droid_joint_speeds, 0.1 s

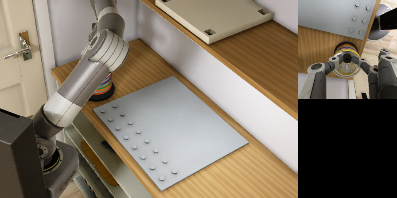R joints 56 38 83 100 -66 94 -153, 556 22 190, -3 1 -100, -93 36 3, 23, tips 0 -24 175, 30 103 173, 0 22 177, -30 96 176. Torso joints 694. Base. Camera -702 -698 1283, 69 28 -67, 41 -91 4

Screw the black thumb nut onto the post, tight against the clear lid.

[-0.45, 0.09, -0.13, -0.20, -0.07, 0.06, -0.22, 0.95, 0.000, 0.000, 0.000, 0.000, 0.000, 0.000, 0.000, 0.000, 0.000, 0.000, 0.000, 0.000, 0.000, 0.000, 0.000, 0.00]
